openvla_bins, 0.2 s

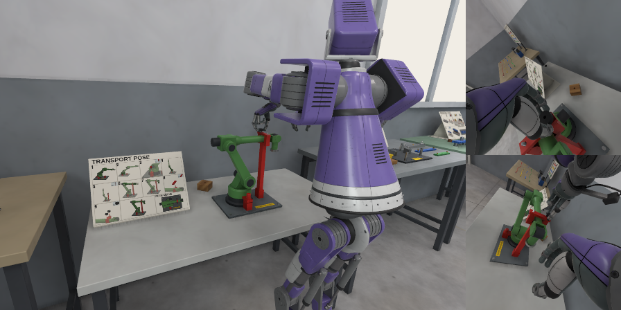R 377 -145 1315, 0 96 28, -100 0 -1, 41, tips 15 19 124, 24 75 125, 6 75 126, -10 40 66. L 147 -140 1264, -4 96 29, 98 -2 21, 23, tips 15 -26 125, 24 -65 126, 6 -65 125, -10 -40 66. Base. Camera 614, 4 -96 -29

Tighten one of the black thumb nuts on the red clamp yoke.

128 128 128 128 128 128 110 128 128 128 128 128 128 128 128 128 128 128 128 128 128 128 126 177 143 21 128 126 128 128 128 128 128 127 128 128 128 128 128 128 128
